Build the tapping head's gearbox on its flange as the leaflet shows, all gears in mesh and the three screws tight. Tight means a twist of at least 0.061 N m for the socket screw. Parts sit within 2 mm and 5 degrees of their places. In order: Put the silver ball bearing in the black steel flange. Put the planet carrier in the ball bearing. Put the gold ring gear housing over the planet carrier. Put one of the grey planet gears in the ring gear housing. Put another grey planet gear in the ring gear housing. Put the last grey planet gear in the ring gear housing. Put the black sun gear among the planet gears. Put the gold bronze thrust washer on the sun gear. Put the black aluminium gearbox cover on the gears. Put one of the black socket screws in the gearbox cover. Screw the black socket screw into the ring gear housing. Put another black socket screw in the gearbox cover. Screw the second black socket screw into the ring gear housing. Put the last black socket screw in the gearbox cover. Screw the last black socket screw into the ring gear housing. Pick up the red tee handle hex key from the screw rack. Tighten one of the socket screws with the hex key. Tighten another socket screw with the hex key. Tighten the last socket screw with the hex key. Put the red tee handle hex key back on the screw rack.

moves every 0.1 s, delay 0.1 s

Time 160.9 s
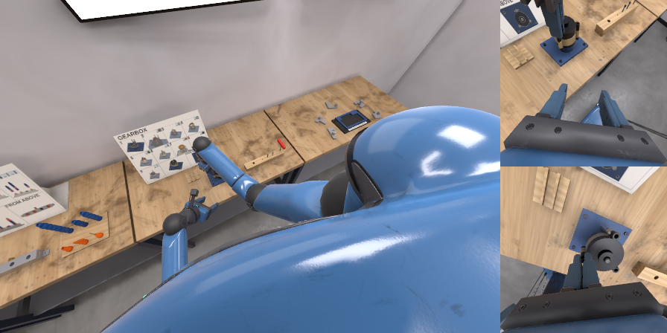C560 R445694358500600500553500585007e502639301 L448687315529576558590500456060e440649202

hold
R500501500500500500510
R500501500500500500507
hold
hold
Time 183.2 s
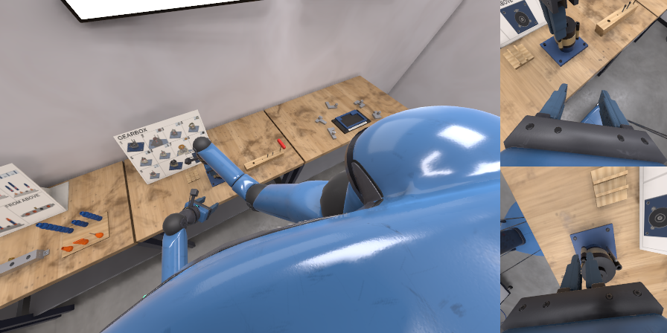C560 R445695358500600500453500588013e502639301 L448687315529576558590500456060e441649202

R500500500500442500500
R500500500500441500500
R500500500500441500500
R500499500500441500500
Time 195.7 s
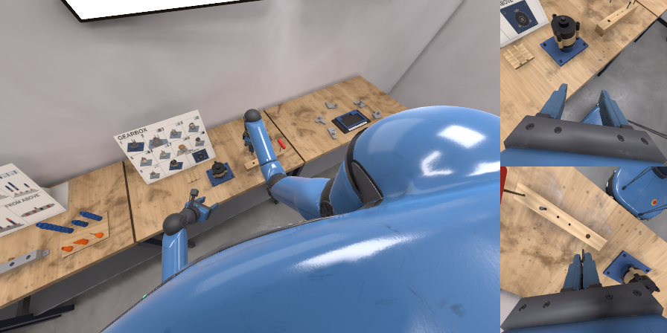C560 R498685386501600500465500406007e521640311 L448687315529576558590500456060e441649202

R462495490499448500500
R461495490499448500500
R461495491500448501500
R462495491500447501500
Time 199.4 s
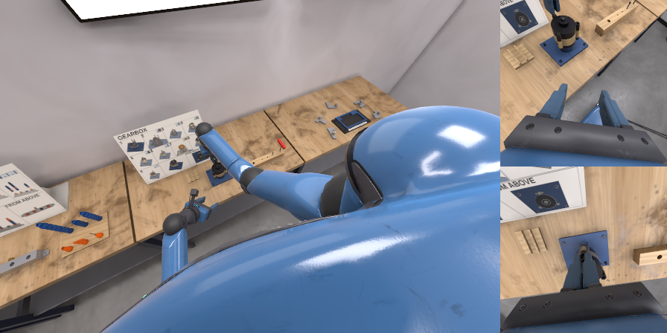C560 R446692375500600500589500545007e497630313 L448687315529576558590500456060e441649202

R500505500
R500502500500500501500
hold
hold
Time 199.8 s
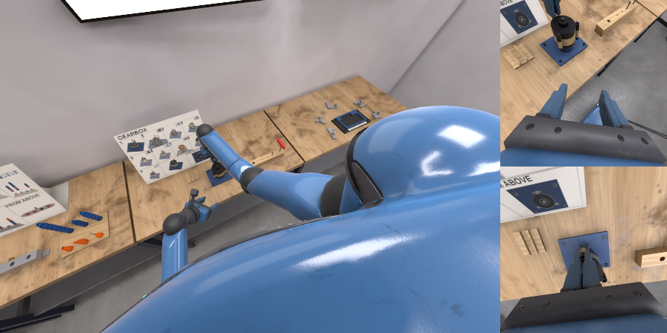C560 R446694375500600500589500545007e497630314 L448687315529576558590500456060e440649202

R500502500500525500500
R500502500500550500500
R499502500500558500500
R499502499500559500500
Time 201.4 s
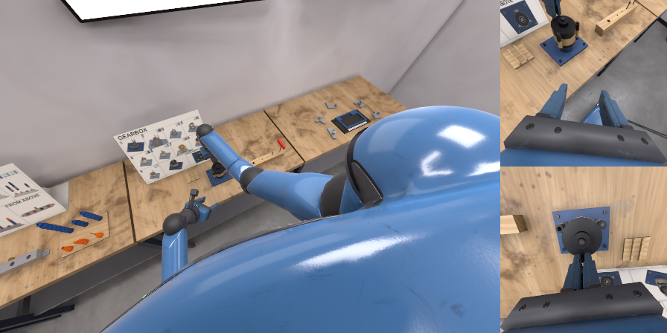C560 R447694375500600500410500457007e497630314 L448687315529576558590500456060e440649202

R499501501500560500500
R499501501500560500500
R499501501501559501500
R499501501501559501500
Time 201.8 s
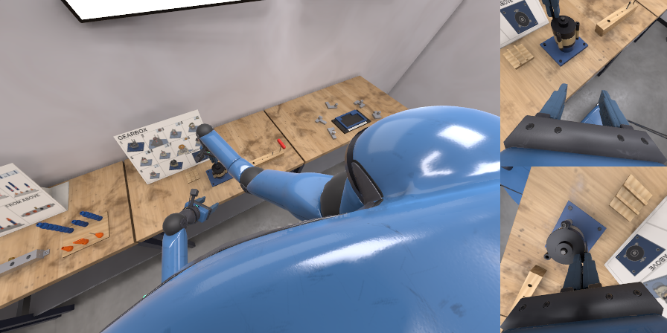C560 R446694375500600499410501544007e497630314 L448687315529576558590500456060e440649202

R499501501500560500500
R500501501500559500500
R500501501500559500500
R500501501500559500500
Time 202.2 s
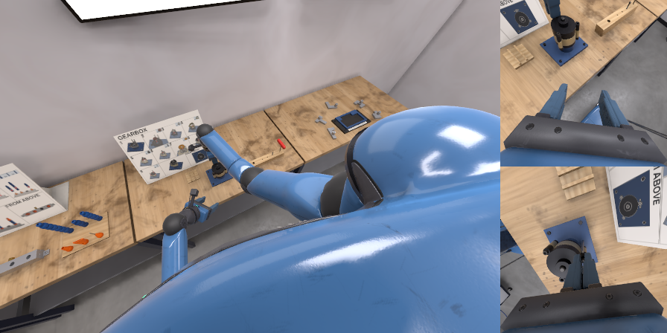C560 R446694375500600500478500598007e497630314 L448687315529576558590500456060e440649202

R500501501500559500500
R500501500500555500500
R500501500500535500500
hold
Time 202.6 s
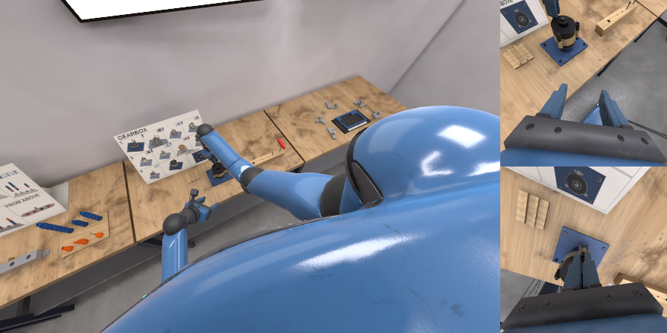C560 R446694375500600500557501582007e497630314 L448687315529576558590500456060e440649202

hold
hold
R500501500500500500510
R500501500500500500506
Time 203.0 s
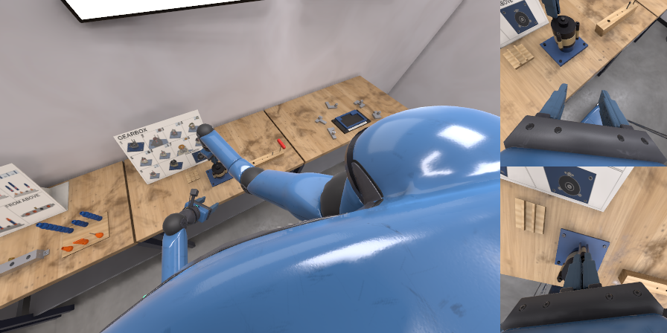C560 R446694375500600500561500579007e497630314 L448687315529576558590500456060e440649202

hold
hold
hold
hold
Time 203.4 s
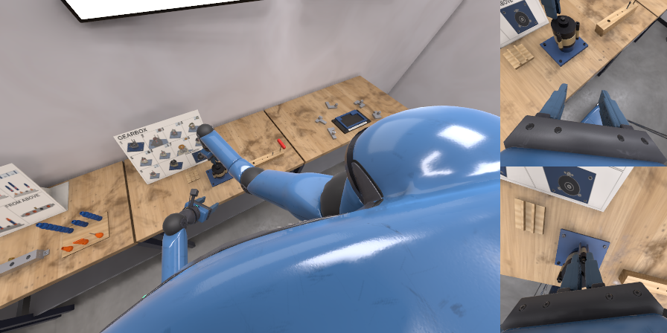C560 R446694375500600500561500579013e498630314 L448687315529576558590500456060e441649201

R500499500500486500500
R500499500500462500500
R500500500500447500500
R500500499500442500500
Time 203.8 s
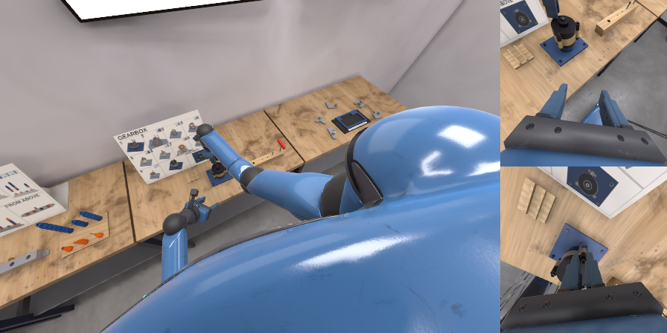C560 R446694375500600500528500596013e497630314 L448687315529576558590500456060e440649202

R500500500500441500500
R500500500500441500500
R500499500500442500500
R500499499500442500500
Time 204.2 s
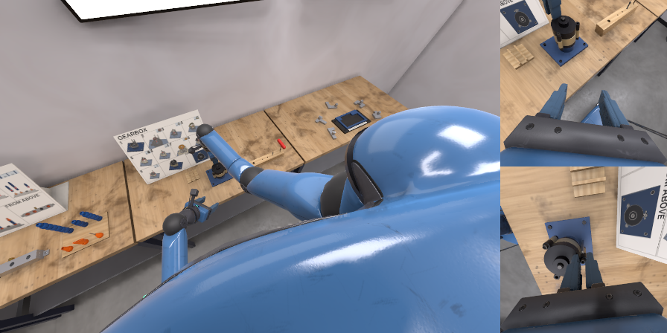C560 R446694375500600500442500582013e497630314 L448687315529576558590500456060e441649201

R501500499500441500500
R501500500500441500500
R500499500500442500500
R500499500500441500500
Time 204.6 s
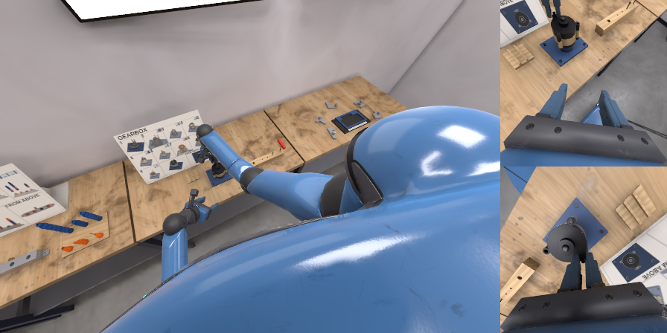C560 R447694375500600500400500506013e497630314 L448687315529576558590500456060e441649202

R500500500500441500500
R500500500500441500500
R500499500500442500500
R500499500500442500500
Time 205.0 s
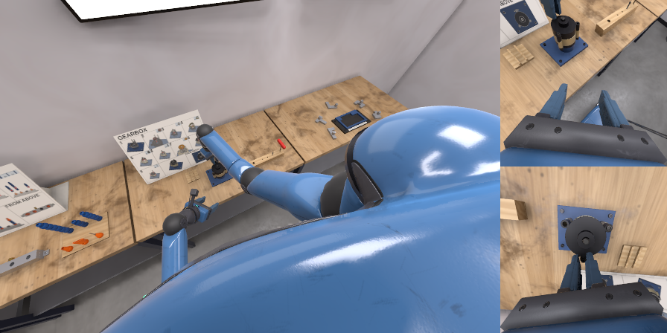C560 R446694375500600500433500426013e498630313 L448687315529576558590500456060e441649202

R500500500500441500500
R500500500500441500500
R500500500500441500500
R500500500500441500500
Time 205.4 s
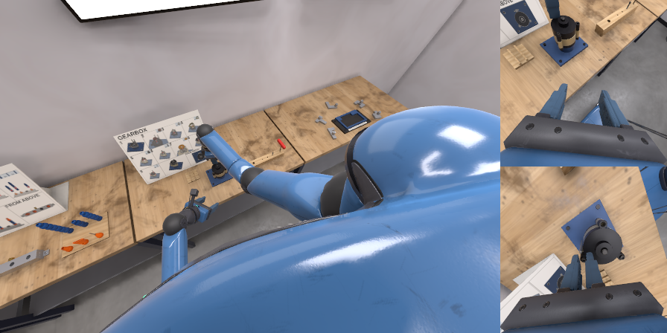C560 R446694375500600500516500401013e498630314 L448687315529576558590500456060e441649202

R500499500500441500500
R500499500500442500500
R500500500500442500500
R500500500501441500500
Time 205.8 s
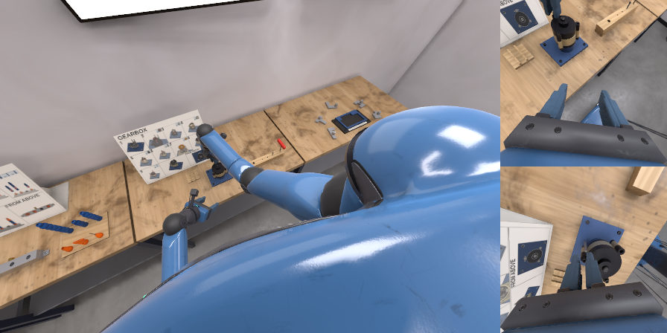C560 R446694375500600500587500451013e497630314 L448687315529576558590500456060e441649202

R500500500501441500500
R500500499500441500500
R500499499500455500487
R501499500500479500500
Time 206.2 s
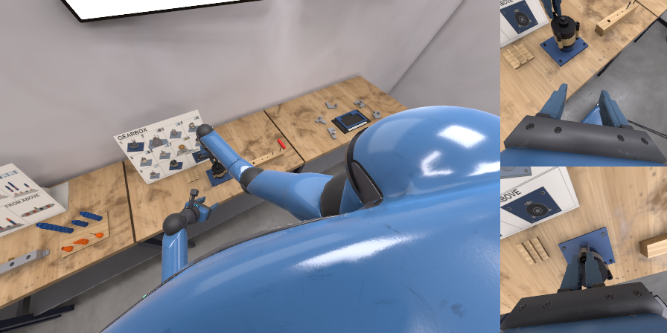C560 R446694375500600500593500535013e497630314 L448687315529576558590500456060e441649202

hold
R500500500
hold
hold
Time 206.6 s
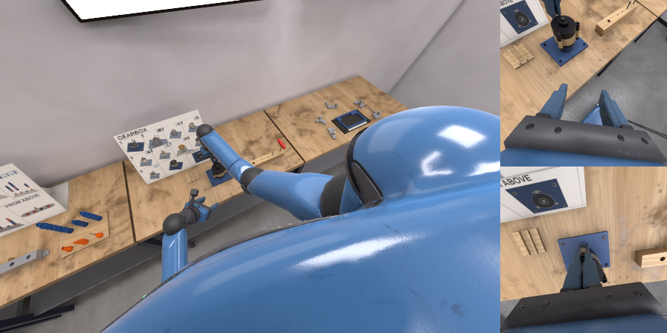C560 R447694375500600500589500545007e497630314 L448687315529576558590500456060e440649202

R500500500500513500500
R500500500500537500500
R499500500500553500500
R499500500500558500500
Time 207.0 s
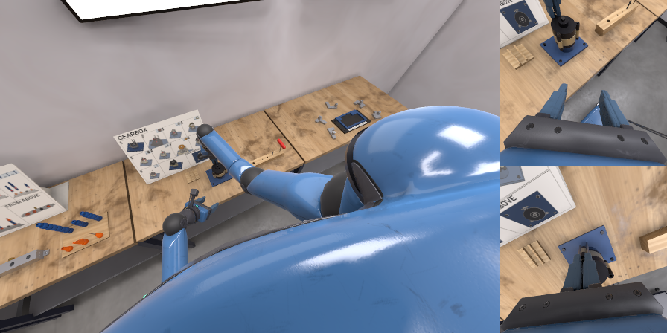C560 R447694375500600500600500509007e497630314 L448687315529576558590500456060e440649202

R499500500500559500500
R499500500500559500500
R499500500500558500500
R499500500500558500500
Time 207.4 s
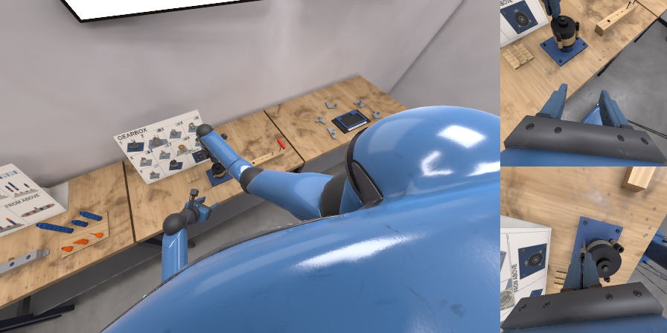C560 R446694375500600500569500428007e497630314 L448687315529576558590500456060e440649202

R499500500501559500500
R499500500501559500500
R498500500500559501500
R498500500500559501500
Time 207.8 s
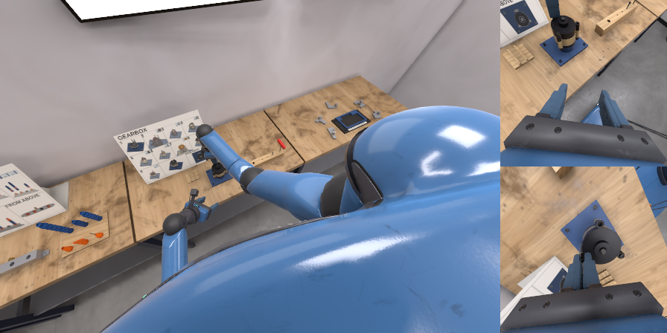C560 R447694375501600500487500401007e497630314 L448687315529576558590500456060e440649202

R499500501500558500500
R499500501500558500500
R499500501501559500500
R499500501501559500500
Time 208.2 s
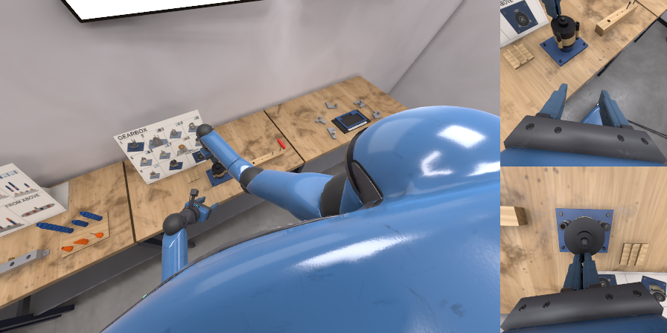C560 R447694375501600499415500448007e497630314 L448687315529576558590500456060e440649202

R499500501501559501500
R499500501500558501500
R499500501500558500500
R499500501500559500500
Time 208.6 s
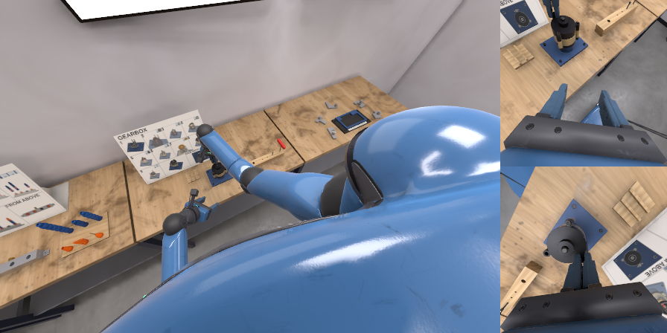C560 R446694375500600499406500534007e497630314 L448687315529576558590500456060e440649202

R499500501501559500500
R499500501501559500500
R499500501501559500500
R499500501501559500500
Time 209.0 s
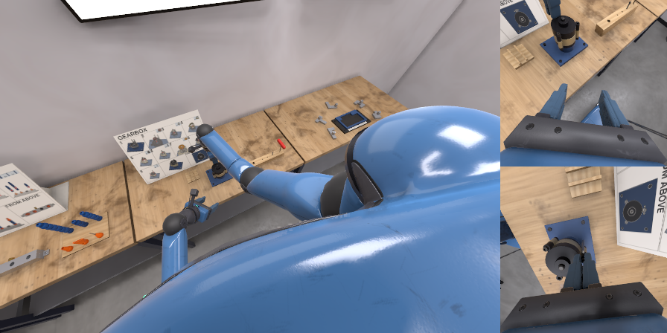C560 R446694375500600499458501591007e497630314 L448687315529576558590500456060e440649202

R500500501500558500500
R500500501500558501500
R500500500501546500500
R499500500501522500500
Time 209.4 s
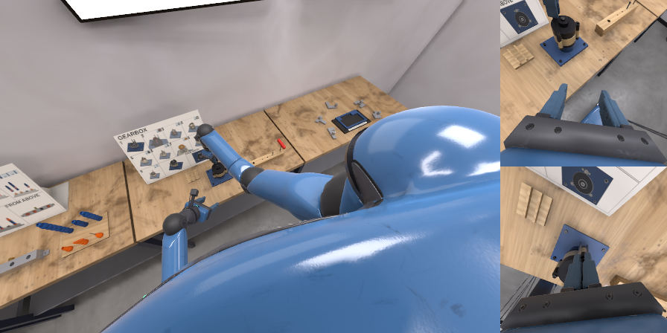C560 R447694375500600500552501585007e498630314 L448687315529576558590500456060e441649202

hold
hold
hold
R500500500500500500510
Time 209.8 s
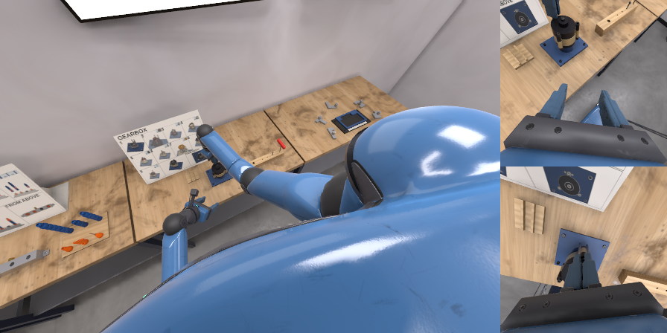C560 R446694375500600500561500579007e497630314 L448687315529576558590500456060e440649202

R500500500500500500507
hold
hold
hold
hold
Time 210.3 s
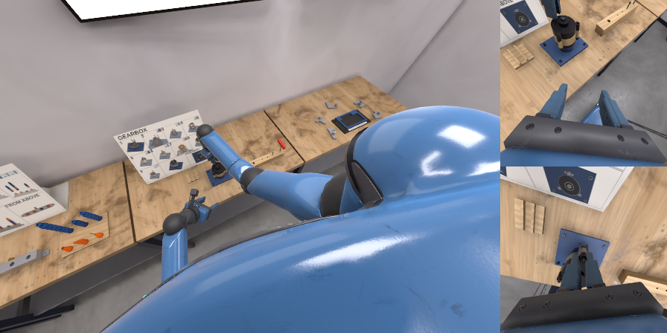C560 R446694375500600500561500579014e498630313 L448687315529576558590500456060e441649202

R500499500500486500500
R500499500500463500500
R500499500500447500500
R500500500500442500500
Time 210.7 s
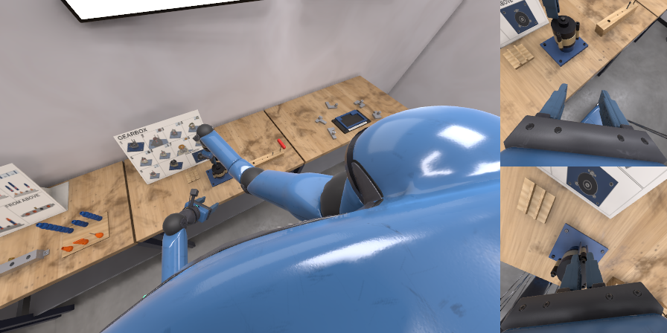C560 R446694375500600500528500596014e498630314 L448687315529576558590500456060e441649202

R500500500500441500500
R500500500500441500500
R500500500500441500500
R500500500500442500500
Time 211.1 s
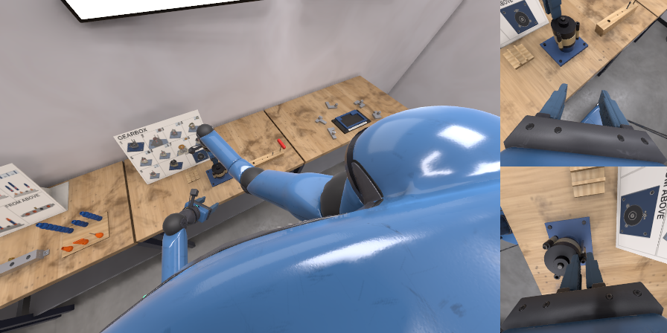C560 R446694375500600500442500582014e497630314 L448687315529576558590500456060e441649202

R500500500500442500500
R501499499500441500500
R501499499500441500500
R500500500500441499500
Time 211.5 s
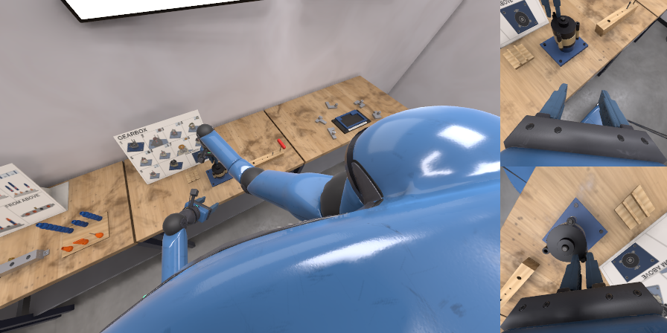C560 R447694375500600500400500506014e498630314 L448687315529576558590500456060e441649202

R500500500500441499500
R500500500500442500500
R500500500500442500500
R500499500500441500500
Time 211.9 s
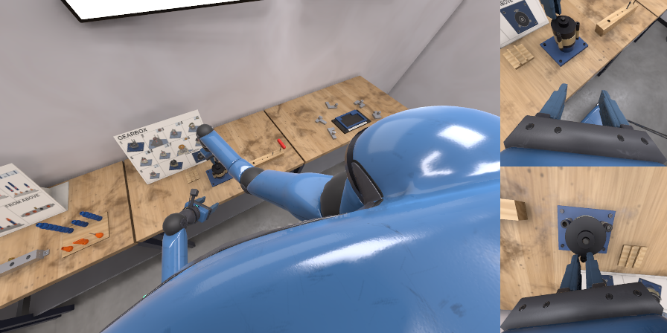C560 R446694375500600500425500434014e497630314 L448687315529576558590500456060e441649202

R500499500500441500500
R500500500500442500500
R500500500500441500500
R500500500500441500500
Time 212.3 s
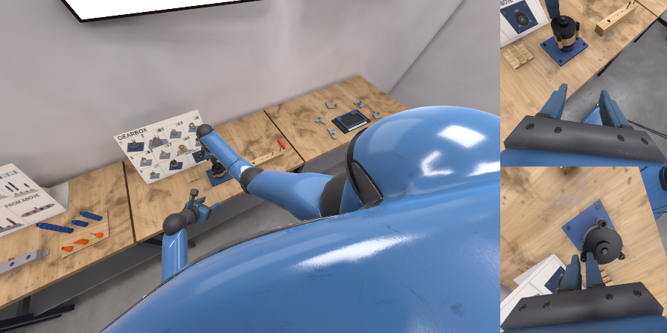C560 R446694375500600500516500401014e497630314 L448687315529576558590500456060e441649202

R500500500500441500500
R500500500500442500500
R500499499500442500500
R500499499500441500500
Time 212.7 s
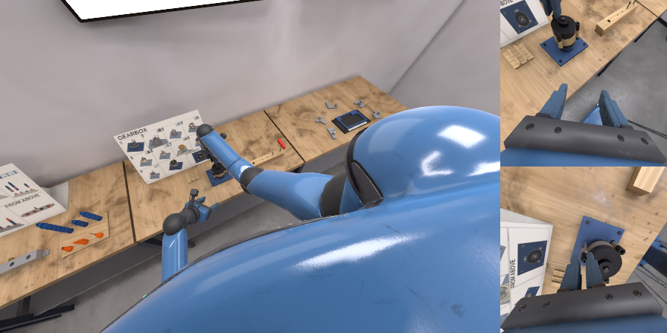C560 R446694375500600500587500451014e497630314 L448687315529576558590500456060e441649202

R500500500500441500500
R500500500500441500500
R501500500500455500486
R501500500500478500500
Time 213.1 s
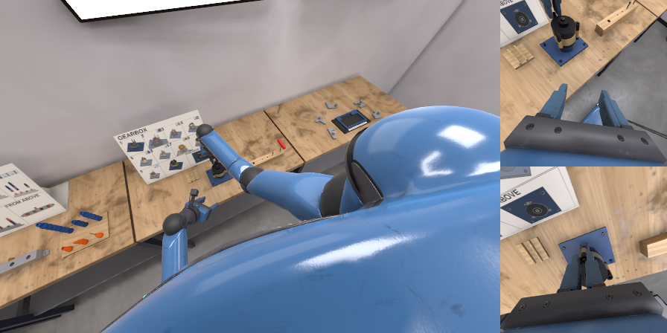C560 R446694375500600500594500535014e497630314 L448687315529576558590500456060e441649202

hold
hold
hold
hold
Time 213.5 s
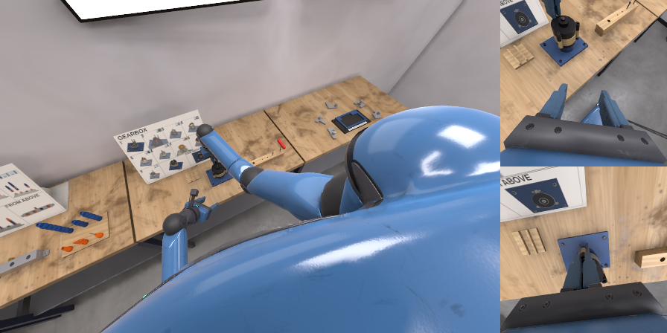C560 R447694375500600500589500545007e497630314 L448687315529576558590500456060e441649202

R500500500500514500500
R500500500500537500500
R500500500500553500500
R499500499500558500500
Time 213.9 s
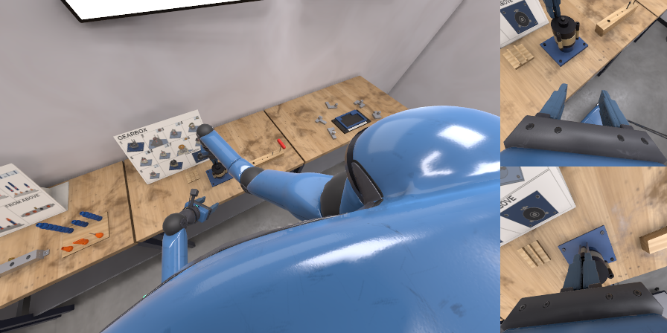C560 R447694375500600500600500510007e497630314 L448687315529576558590500456060e440649202

R499500499501559500500
R499500499500559500500
R499500500500558500500
R499500500500558500500
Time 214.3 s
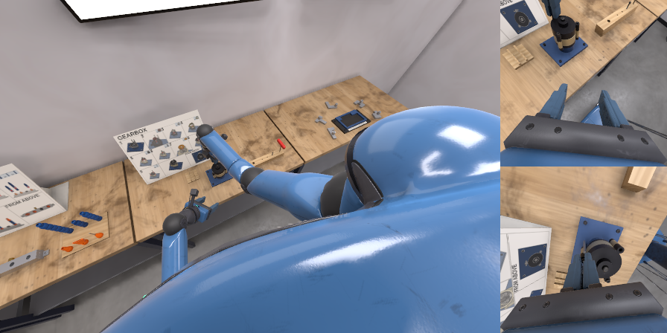C560 R446694375500600500577500436007e497630313 L448687315529576558590500456060e440649201

R499500500500559500500
R498500500500559500500
R498500500500559500500
R498500500501558501500
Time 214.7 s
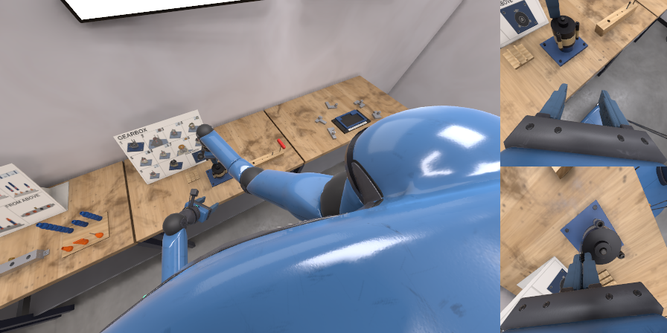C560 R447694375501600500487500401007e497630314 L448687315529576558590500456060e440649202

R498500501501558501500
R498500501500559500500
R498500501500559500500
R498500501501558501500
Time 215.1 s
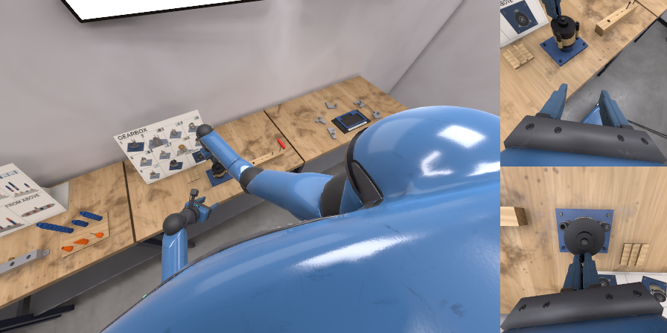C560 R447694375501600499414500448007e497630314 L448687315529576558590500456060e440649202

R499500501501558501500
R499500501500559500500
R499500501500559500500
R499500501501559500500
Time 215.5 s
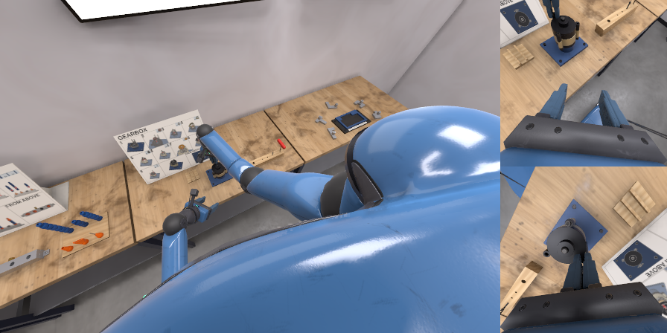C560 R447694375501600499406501534007e497630314 L448687315529576558590500456060e440649202

R499500501501559500500
R500500501500559500500
R500500501500558501500
R500500501501558500500
